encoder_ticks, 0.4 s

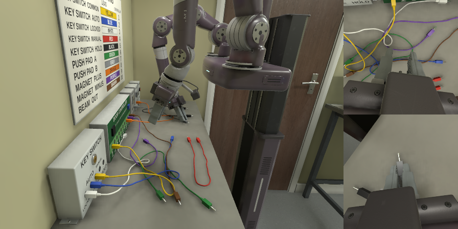R joints 0 60 37 97 -119 -27 -20, 224 -100 18, -43 39 -81, 68 73 -1, 11. L joints 24 14 48 118 -41 -21 2, 352 260 167, 36 -10 -93, -26 -96 1, 31. Torso joints 883. Base. Camera 309 877 419, -2 -93 -36, -100 1 4
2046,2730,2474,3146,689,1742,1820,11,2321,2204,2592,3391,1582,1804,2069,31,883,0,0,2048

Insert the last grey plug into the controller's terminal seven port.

2049,2649,2486,3207,737,1727,1825,0,2322,2203,2592,3392,1582,1803,2068,31,883,0,0,2048
